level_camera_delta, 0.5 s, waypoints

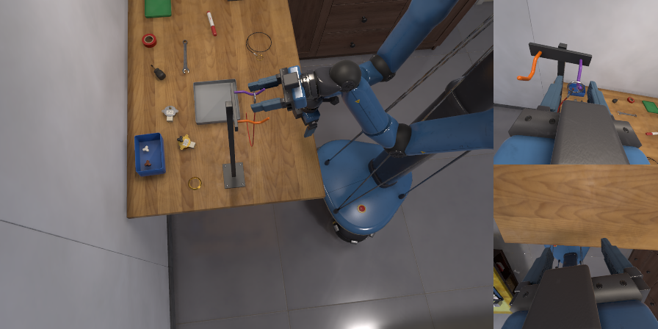R 219 1122 569, 0 100 0, -35 0 94, 94. L 31 756 452, -96 26 -11, -12 0 99, 50. Base. Camera 1263, 1 94 34, 100 -1 0

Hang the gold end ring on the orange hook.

R500500500 L516500502 B500500500
